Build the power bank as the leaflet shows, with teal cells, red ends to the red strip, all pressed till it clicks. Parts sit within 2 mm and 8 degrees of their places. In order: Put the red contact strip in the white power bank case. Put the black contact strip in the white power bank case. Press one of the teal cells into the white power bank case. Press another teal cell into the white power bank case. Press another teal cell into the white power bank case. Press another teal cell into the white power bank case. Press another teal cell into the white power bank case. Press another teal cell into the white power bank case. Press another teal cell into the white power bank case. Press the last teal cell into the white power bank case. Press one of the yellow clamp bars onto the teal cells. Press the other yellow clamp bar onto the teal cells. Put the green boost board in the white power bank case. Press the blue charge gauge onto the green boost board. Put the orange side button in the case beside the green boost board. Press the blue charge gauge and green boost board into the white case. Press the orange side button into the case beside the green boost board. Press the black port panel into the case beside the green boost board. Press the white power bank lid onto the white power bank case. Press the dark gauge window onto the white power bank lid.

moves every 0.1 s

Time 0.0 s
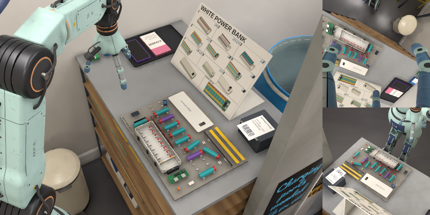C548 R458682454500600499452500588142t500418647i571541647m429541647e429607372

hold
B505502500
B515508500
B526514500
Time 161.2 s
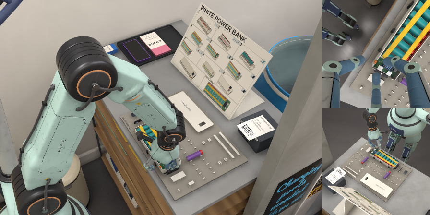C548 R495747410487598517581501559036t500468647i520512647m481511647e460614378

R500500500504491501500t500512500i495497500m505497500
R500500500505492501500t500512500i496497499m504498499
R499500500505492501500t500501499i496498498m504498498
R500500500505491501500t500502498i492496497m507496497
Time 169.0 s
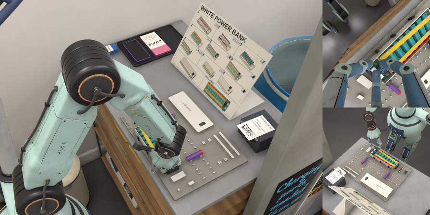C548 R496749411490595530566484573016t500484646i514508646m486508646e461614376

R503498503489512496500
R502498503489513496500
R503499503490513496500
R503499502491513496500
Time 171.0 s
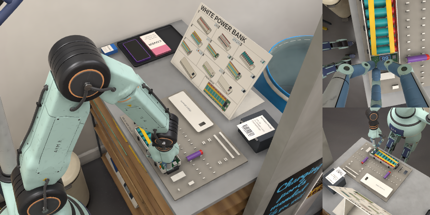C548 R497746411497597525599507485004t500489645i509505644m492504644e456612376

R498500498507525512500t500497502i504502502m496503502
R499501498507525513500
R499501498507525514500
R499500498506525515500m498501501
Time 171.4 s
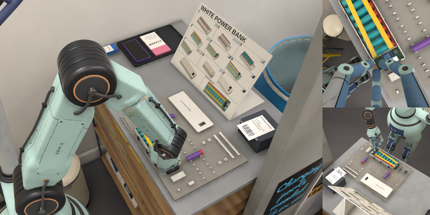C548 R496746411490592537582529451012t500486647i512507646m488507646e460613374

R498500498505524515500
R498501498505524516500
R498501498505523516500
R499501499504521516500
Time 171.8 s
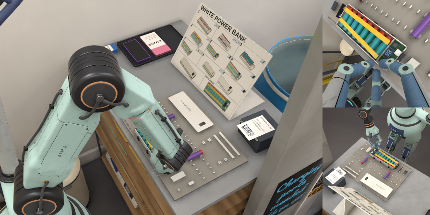C548 R495746411483586548551549430013t500486647i513507646m488507647e464615372

R499502499503519515500
R499505499502514511500
R499509499501509507500
R499507499501504504500
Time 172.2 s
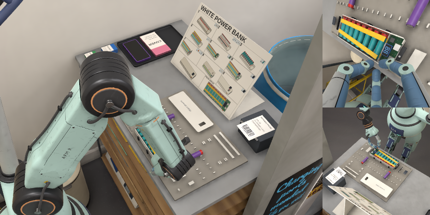C548 R494749410480582554529557423013t500486647i513507646m488507647e469618372

hold
R500501500
hold
hold
R500503501
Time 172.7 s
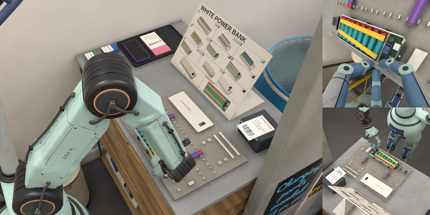C548 R494749410480582554529558423013t500486647i513507646m488507647e471619372

R500507501499500500500
R500508501
R500507500
R500504500
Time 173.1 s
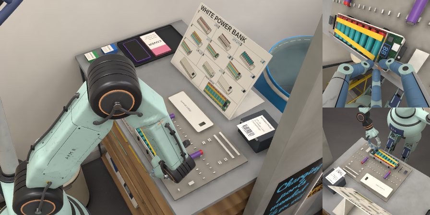C548 R494752411480582553528557423013t500486647i513507646m488507647e473621372

hold
hold
Rt500505500i497498501m504497500
hold
Rt500502500i498499500m502499500
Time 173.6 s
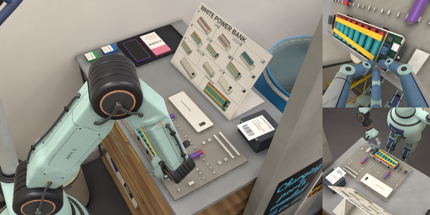C548 R494752411480582553529557423007t500490647i511506647m490505647e473621373

Rt500504498i494497497m505497497
Rt500501500i498499500m501500500
Ri498499500m501500500
Rt500499501i498500500
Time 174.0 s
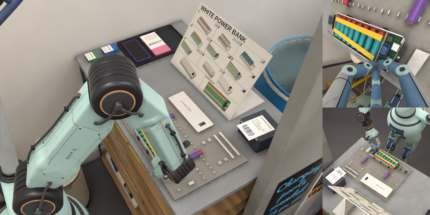C548 R494752411480582553529557423004t500491646i510505647m490505647e473621373

Rm502500500
Ri497500499
hold
R500500500500499500500m503499499
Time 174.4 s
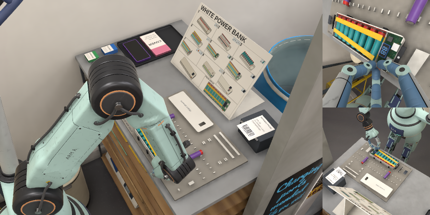C548 R494752411480582553529557423004t500491647i509505647m490505647e473621373

R500500500500496500500
R500500500500494500500i497499499
R500500500500494500500
R500500500500494500500m503499499
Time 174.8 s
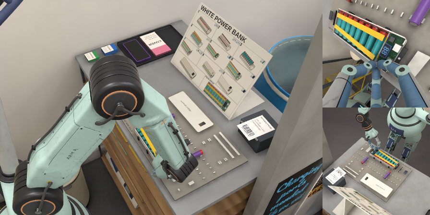C548 R494752411476582552534557425004t500491647i509505647m491505647e474621373

R500500500500494500500m503499498
R501500500500494501500i496499498m504499498
R501500500500494501500
R500501500500496500500
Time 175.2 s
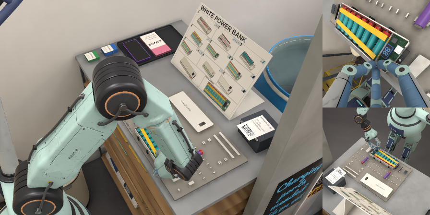C548 R494752411471582549540557429003t500491647i509505647m491504647e475623373

hold
Rm504500498
Ri496500498
hold
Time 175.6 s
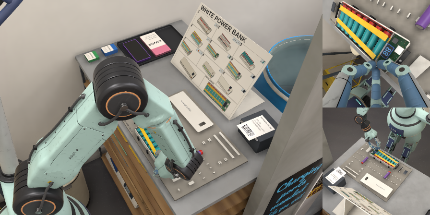C548 R494753411470582549541557429003t500491647i509505647m491505647e475623374

Ri495500498
R500500500502499501500
R501500499505499503500
R501500499507499504500
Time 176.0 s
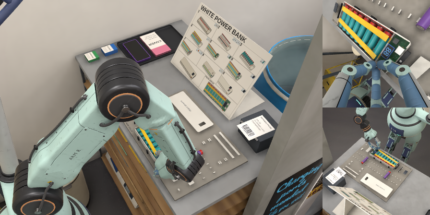C548 R494752411468580552541560432003t500491647i509505647m491505647e477624373

R500501499508499505500
R500501499506500504500i495499498
R500500500503500502500m505500498
R500500500
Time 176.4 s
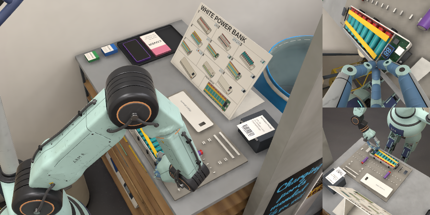C548 R494752410464573558538568437003t500491647i509505647m491505647e481627371

hold
hold
hold
Ri494499498
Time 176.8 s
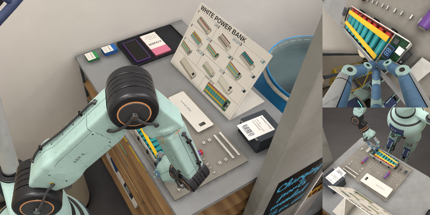C548 R494752410464573558538568437003t500491647i509505647m491505647e481627371

Rt500504498i493497497m506497497
Rt500516491i480489486m520489486
Rt500528480i466481468m534481469
R499501500t500529477i463480461m537480462
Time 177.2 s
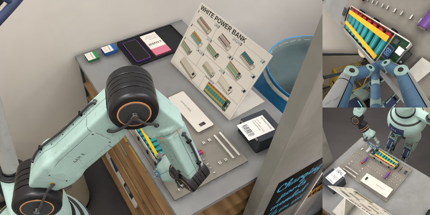C548 R494752410464573558538568437000t500499643i506501645m494502645e481627371

R499503501t500528475i461480455m539479455
R500504501
R500504501t500496504i498501502m502500501
R499505501m498502502
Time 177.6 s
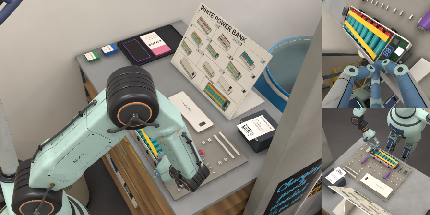C548 R495753410464573558538568437000t500499643i508500645m494502645e482627371

R498505501t500495503i495502499m502500500
Rt500500499i489500494m506498496
hold
Rm505498497
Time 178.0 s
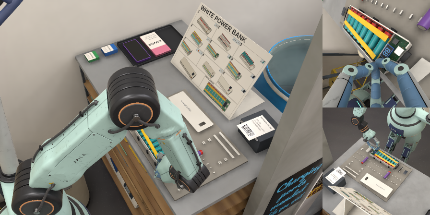C548 R494753410464573558538568437000t500495644i511500647m494502645e482628371

Ri489501496
R499502501t500501500i495500498m502499499
R499501501t500500501i500500501m500500501
R499500501t500498500i502501500m498501500
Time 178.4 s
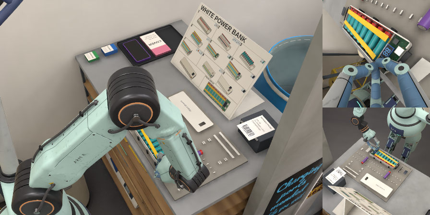C548 R494753410464573558538568437000t500496644i512500647m494502646e482628371

R499500501t500495500i503502500m496502500
R499499501t500490501i504506499m493504500
Rt500491502i504507500m493505501
Rt500494502i504508500
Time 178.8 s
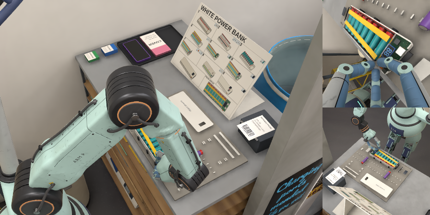C548 R494753411464573558538568437012t500487645i514503646m488506646e481627372

Rt500497501i503508501
Ri502508501
Rt500499500i502508501
Rt500499500i502508502
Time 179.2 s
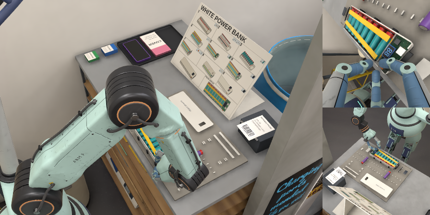C548 R494753411464573558538568437016t500484646i514507645m485508646e481627371

hold
Ri503508503
R501498500499500499500t500497500i506510503m497502500
R501494500497500498500
